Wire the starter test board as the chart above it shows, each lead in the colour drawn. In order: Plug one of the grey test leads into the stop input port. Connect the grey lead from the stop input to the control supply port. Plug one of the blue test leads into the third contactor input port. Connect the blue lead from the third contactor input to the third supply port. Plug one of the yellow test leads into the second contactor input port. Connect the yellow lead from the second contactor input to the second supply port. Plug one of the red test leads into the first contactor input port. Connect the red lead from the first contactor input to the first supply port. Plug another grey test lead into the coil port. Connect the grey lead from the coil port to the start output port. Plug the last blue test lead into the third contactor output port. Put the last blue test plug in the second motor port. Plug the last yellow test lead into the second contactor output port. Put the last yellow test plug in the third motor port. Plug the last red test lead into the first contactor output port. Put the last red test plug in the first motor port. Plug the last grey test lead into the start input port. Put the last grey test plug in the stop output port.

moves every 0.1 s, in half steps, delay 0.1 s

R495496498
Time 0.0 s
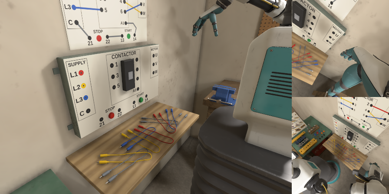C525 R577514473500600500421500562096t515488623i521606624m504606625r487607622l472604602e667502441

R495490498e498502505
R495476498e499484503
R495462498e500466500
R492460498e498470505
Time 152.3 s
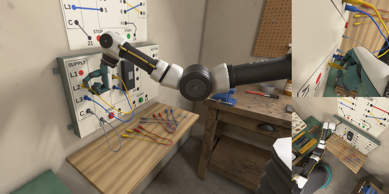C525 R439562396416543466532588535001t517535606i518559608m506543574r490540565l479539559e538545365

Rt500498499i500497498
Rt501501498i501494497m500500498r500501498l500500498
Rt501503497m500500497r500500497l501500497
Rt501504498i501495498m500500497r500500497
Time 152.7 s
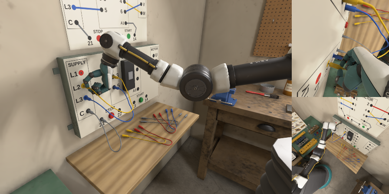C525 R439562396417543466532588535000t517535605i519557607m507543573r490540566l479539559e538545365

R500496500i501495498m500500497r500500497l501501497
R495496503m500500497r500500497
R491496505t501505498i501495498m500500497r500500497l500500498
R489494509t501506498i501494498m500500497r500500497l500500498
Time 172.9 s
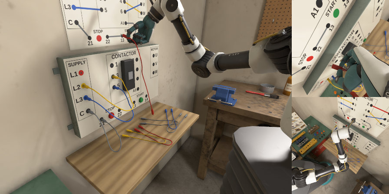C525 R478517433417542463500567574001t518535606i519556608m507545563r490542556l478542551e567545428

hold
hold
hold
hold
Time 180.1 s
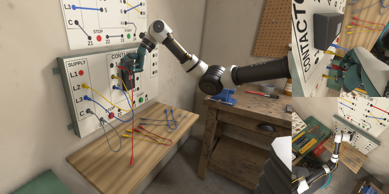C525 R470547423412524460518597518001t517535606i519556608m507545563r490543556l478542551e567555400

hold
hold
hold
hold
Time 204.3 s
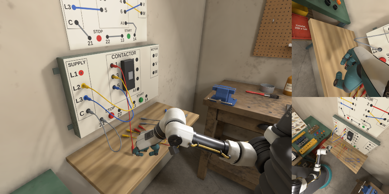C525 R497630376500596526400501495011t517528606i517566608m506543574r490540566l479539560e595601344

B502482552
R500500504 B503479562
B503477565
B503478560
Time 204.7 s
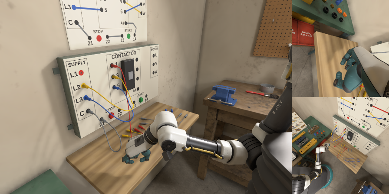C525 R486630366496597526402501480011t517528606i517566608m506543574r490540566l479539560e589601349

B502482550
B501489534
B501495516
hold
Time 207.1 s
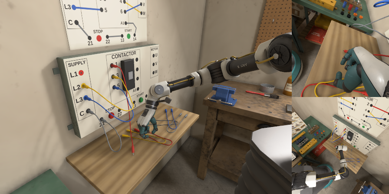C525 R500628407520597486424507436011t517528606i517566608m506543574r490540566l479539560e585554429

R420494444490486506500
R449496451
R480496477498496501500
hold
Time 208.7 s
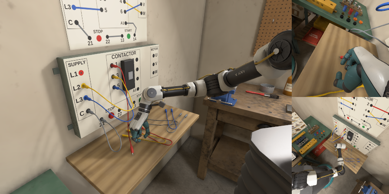C525 R496631402516598491427506432011t517528606i517566608m506543574r490540566l479539560e580568419

R573512417514486513500
R537504399512486516500
R484496399512494521500
R443492408513506523500
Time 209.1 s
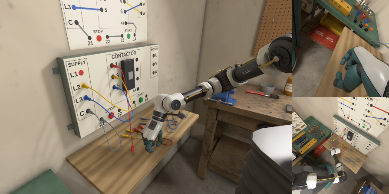C525 R508634387506600503433506426011t517528606i517566608m506543574r490540566l479539560e594564425

R425492412514516520500
R431494410512522516500
R455496433508518509500
hold
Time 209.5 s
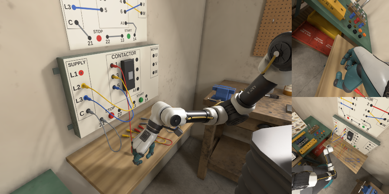C525 R494633370494599510425502434011t517528606i517566608m506543574r490540566l479539560e592591397

hold
hold
R500498500
B498499500
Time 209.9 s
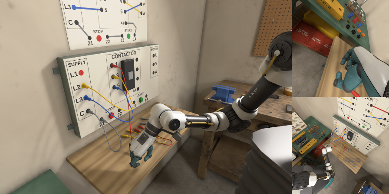C525 R493633368494599511423502436011t517528606i517566608m506543574r490540566l479539560e591595390

B488497500
B474494499
B462491498
B456489498
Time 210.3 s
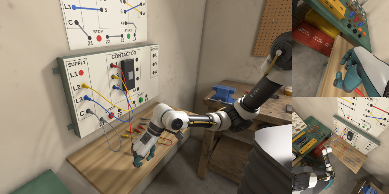C525 R498633370494599512423503436011t517528606i517566608m506543574r490540566l479539560e595595392

B456489498
B464491498
B479495499
hold
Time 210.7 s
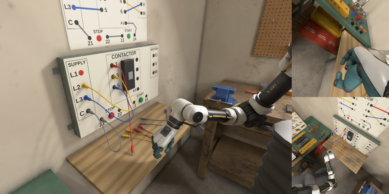C525 R517632379493599511423502436011t517528606i517566608m506543574r490540566l479539560e612595399

hold
hold
hold
hold
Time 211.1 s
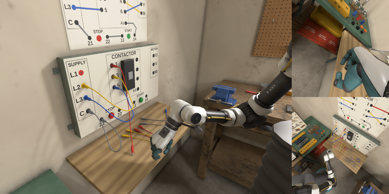C525 R514633378494599511423503436011t517528606i517566608m506543574r490540566l479539560e613595399

hold
hold
hold
hold
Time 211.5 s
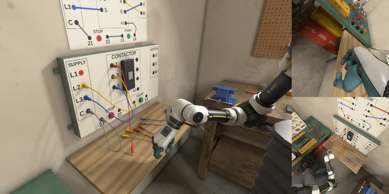C525 R516632379493599511423502436011t517528606i517566608m506543574r490540566l479539560e614595400

hold
R462494514505502504500
R425488533507504508500
R403484544508504509500
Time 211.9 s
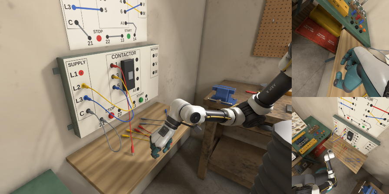C525 R511632381492599513422502437011t517528606i517566608m506543574r490540566l479539560e612595399

R401486545510502510500
R402486542510502510500
R409486538509504511500
R442488524
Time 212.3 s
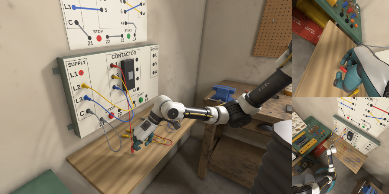C525 R491630390486597519421501438011t517528606i517566608m506543574r490540566l479539560e596592396

R480492509
hold
R503496498
hold
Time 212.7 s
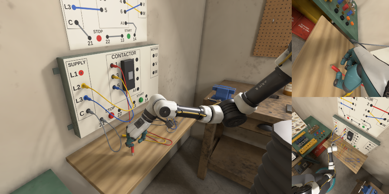C525 R485629393484597520420500439011t517528606i517566608m506543574r490540566l479539560e590590395

R502498496502506503500
R509498495503518510500
R514500492502526512500
R516498491502530515500
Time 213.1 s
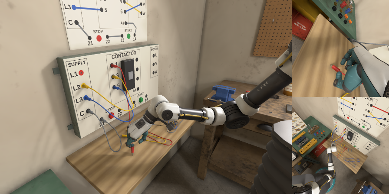C525 R486629392482596523416497446011t517528606i517566608m506543574r490540566l479539560e592592394

R514498492502530515500
R512500493502532515500
R511500491502530515500
R510500490503530517500
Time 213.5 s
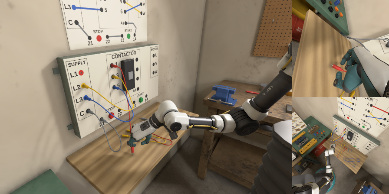C525 R488629391478594528407489465011t517528606i517566608m506543574r490540566l479539560e599596388

R509500492502524512500
hold
R502498499501504502500
hold
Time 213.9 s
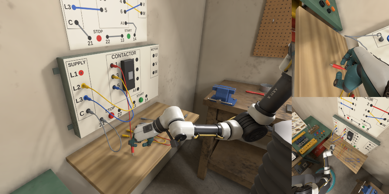C525 R490630390476592531404482477011t517528606i517566608m506543574r490540566l479539560e603599382

R501498497
R499500498
R487508505
R473518513501498497500
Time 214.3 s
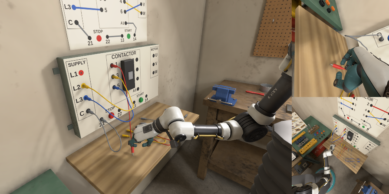C525 R489630391476592532404482477011t517528606i517566608m506543574r490540566l479539560e603599382

R465524515
R465522515501496497500
R474518515
R484514516
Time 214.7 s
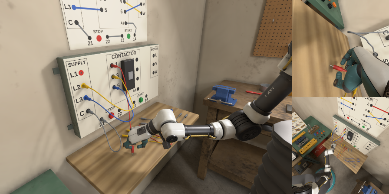C525 R483635393477592531404484476011t517528606i517566608m506543574r490540566l479539560e597597382

R493510513
R497508511
hold
hold
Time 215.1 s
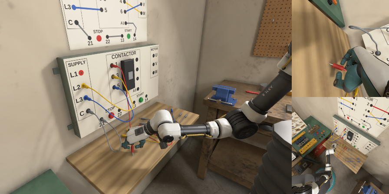C525 R481638397477592531404484475011t517528606i517566608m506543574r490540566l479539560e594596383

hold
Rt500505500i501495500
hold
Ri500495500
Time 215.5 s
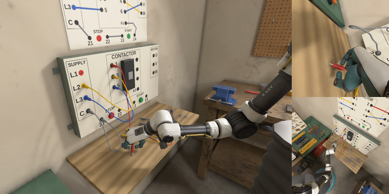C525 R481638397477592531404484475008t517531606i518563608m506543574r490540566l479539560e594596383

Ri500495500
Rt500501500i500495500
Rt500502500i501494499
Rt501501499i501497498
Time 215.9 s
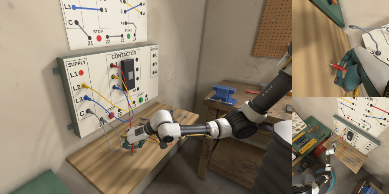C525 R481638397477592531404484475003t517533606i518558609m506543574r490540566l479539560e594596383

Rt501507496i502493495m500500497r500500498l500500498
Rt502513493i503488492r500500497l501500497
Rt502515492i503485491m500500497
Ri503486492m500500497r500500497l501501497
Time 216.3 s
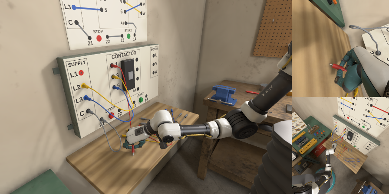C525 R481638397477592531404484475000t518534605i519556607m506543572r491540564l479539558e594596383

Rm500500497r500500497
Rt501515493i503486492m500500497l500500498
Rm500500497r500500497l500500498
hold
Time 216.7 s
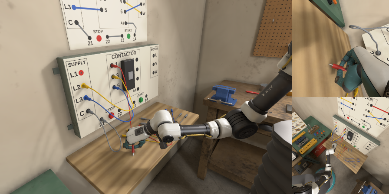C525 R481638397477592531404484475000t517535605i519556607m507543568r491540561l479539555e594596383

Ri503485491m500500497r499500497l500501498
hold
hold
Rm500501498r500501499l500501498
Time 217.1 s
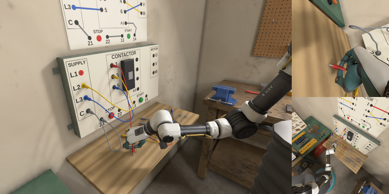C525 R481638397477592531404484475000t517535606i519556608m507543565r490540558l479540553e594596383

R503498501
hold
R502496499m500501499r500502499
hold
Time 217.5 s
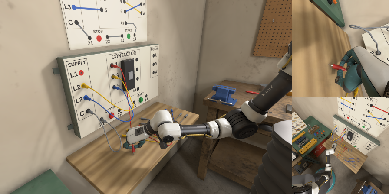C525 R481638397477592531404484475000t517535606i519556608m507544563r490541557l478541551e594596383

hold
hold
hold
R502478499
R502458496
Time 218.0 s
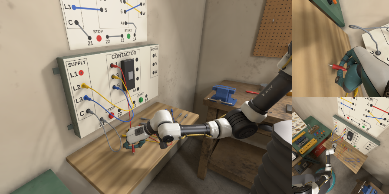C525 R481638397477592531404484475001t517535606i519556608m507545562r490542556l478541551e594596383

R509440488505498504500
R523434476510496506500
R544432457518492511500
R561430445523492517500
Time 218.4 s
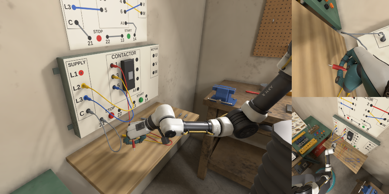C525 R482628395474591534405483473001t517535606i519556608m507545562r490542556l478541551e596597384

R565420449521496520500
R556402466516500521500
R544390484510504517500
R533386497503508514500
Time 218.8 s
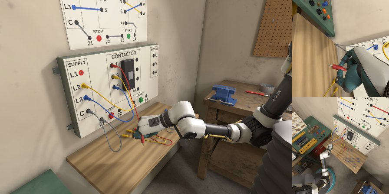C525 R493612386462581545409475468001t517535606i519556608m507545562r490542556l478541551e609601377

R521382504497512511500
R512380505491512508500
R504378502484512504500
R496376500479512500500
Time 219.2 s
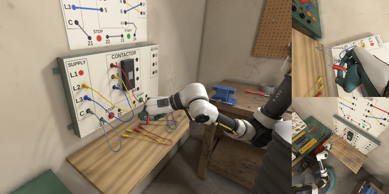C525 R498589387459578546409467474001t517535606i519556608m507545562r490542556l478541551e606601377

R485376497474512494500
R475380493471512489500
R468388488470514483500
R467404482469514478500
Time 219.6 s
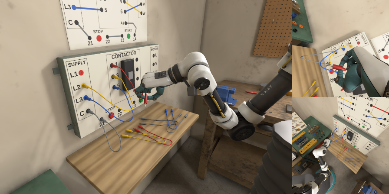C525 R496565387464586535407466488001t517535606i519556608m507545562r490542556l478541551e584593379

R465424471471514477500
R468444468473512481500
R476468474477512488500
R483484487481514495500
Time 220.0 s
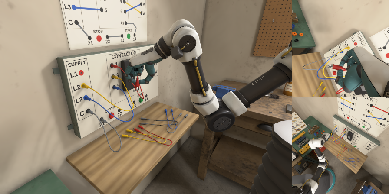C525 R489551382480596519402479502001t517535606i519556608m507545562r490542556l478541551e561577372

R490494494484514500500
R488494495482514501500
R485496494478520501500
R482496492473524501500
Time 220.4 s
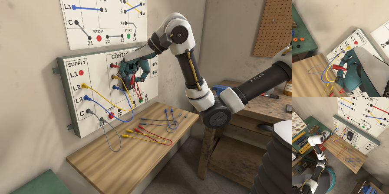C525 R486549379483598508403482514001t516535606i519556608m507545562r490542556l478541551e558573371

R479496491470526501500
R477494492470526501500
R478494494470528501500
R479494496470528501500
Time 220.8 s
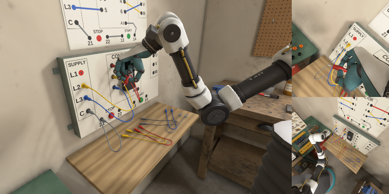C525 R482549378484598493406486531001t516535606i519556608m507545562r490542556l478541551e556571371

R481494495470528501500
R479494496470528501500
R480494497470528501500
R480494497469530499500
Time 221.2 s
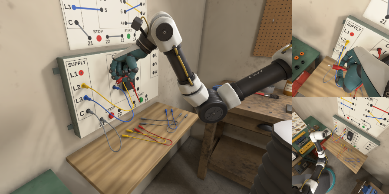C525 R477548377480595475415496553001t516535606i519556608m507545562r490542556l478541551e554568371

R480494497471530498500
R479494500472530500500
R479494500472530500500
R480494502472530500500
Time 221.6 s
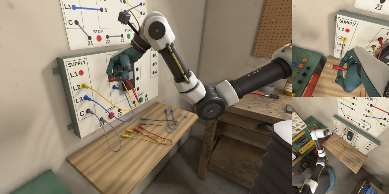C525 R472548376474588460428510569001t516535606i519556608m507545562r490542556l478541551e552566372

R480494502471530498500
R483494503473530497500
R483494503474530499500
R481494504474530499500
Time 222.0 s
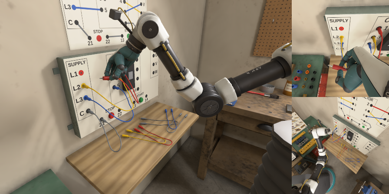C525 R467547377466580450444525579001t516535606i519556608m507545562r490542556l478541551e551563373

R482494505474530499500
R483494507473530497500
R485494506473532497500
R485496506475532496500
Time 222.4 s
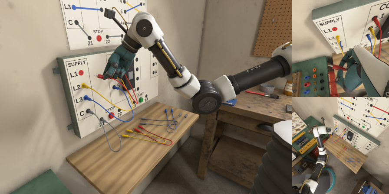C525 R462546378456570444461541583001t516535606i519556608m507545562r490542556l478541551e549561374

R485496506475532496500
R486496508475532496500
R487498510476532498500
R487498510476532498500
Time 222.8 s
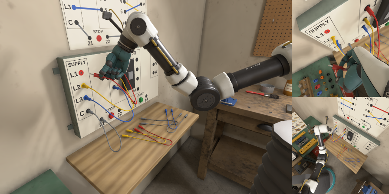C525 R458546379445561443481557580001t516535606i519556608m507545562r490542556l478541551e548558374

R487498510475532496500
R487496510475532496500
R490498510476532495500
R490498510476532495500
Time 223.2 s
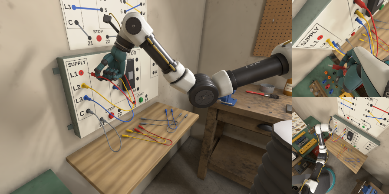C525 R455546382434553447500571571001t516535606i519556608m507545562r490542556l478541551e547555375

R493500511476532495500
R493500511476532495500
R493502511476534495500
R493500511478534494500
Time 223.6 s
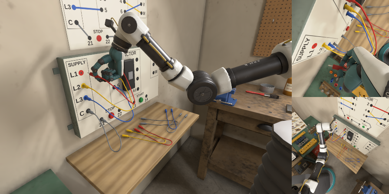C525 R452547385425548454517581556001t516535606i519556608m507545562r490542556l478541551e546553376

R493500513478532494500
R490500515481528495500
R479500523486520496500
R469498527492510498500
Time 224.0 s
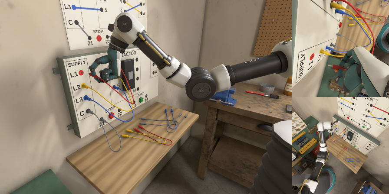C525 R449547388418545465531587537001t516535606i519556608m507545562r490542556l478541551e544550376

R477496520497504499500
hold
hold
hold
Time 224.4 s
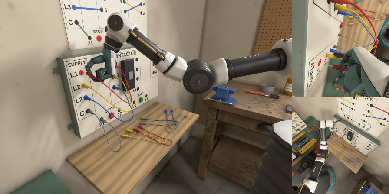C525 R444548393417545467534588533001t516535606i519556608m507545562r490542556l478541551e542543377

hold
hold
R505496497
hold
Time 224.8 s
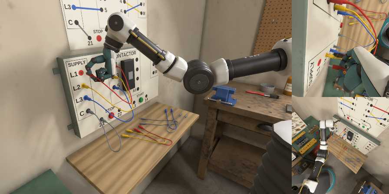C525 R444548392416544468534588533001t516535606i519556608m507545562r490542556l478541551e543544377

hold
hold
R492496507
R478498515500502500500
R474498519
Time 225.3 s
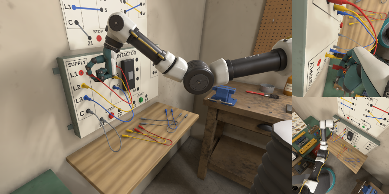C525 R444548393417544468534588533001t516535606i519556608m507545562r490542556l478541551e542543377

R479498516
R488496511
R494494506
hold
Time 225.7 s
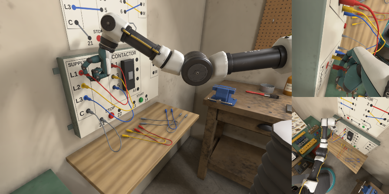C525 R439548396416545468534588533001t516535606i519556608m507545562r490542556l478541551e541536377

hold
hold
hold
R507496496
